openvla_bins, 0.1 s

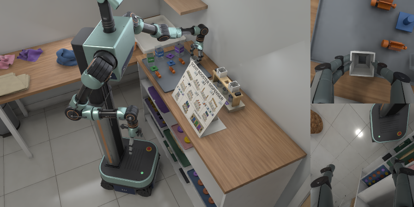R -118 237 1577, 3 78 62, 31 -60 74, 126, tips 0 -75 146, 12 74 147, -12 74 147. L 312 -353 2081, -15 80 58, -57 -55 61, 46, tips 0 31 145, 12 -32 146, -12 -32 146. Base. Camera 1315, -6 -71 -71

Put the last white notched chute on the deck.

128 128 128 128 128 128 255 128 128 128 128 128 128 128 128 128 135 127 112 128 126 119 63 128 128 128 128 128 128 128 128 128 128 128 128
